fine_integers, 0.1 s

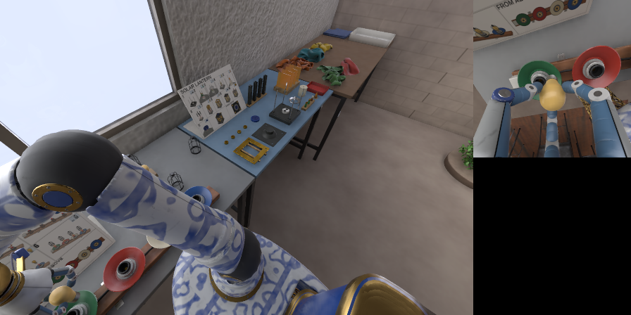R 376 335 999, 2 0 -100, -69 -73 -2, 37, tips 0 -25 146, 23 13 146, -23 14 146. Base. Camera -12 91 1601, 40 -51 -76, -78 -62 0
37562,33549,99895,-29110,11581,-326,3652,0,-2546,14604,2303,1294,14608,-2324,1352,14568,0,0,0

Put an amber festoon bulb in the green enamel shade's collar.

36001,36678,99468,-29712,9766,-199,2180,0,-1495,14230,947,551,14049,-970,588,14032,-1,-6,0
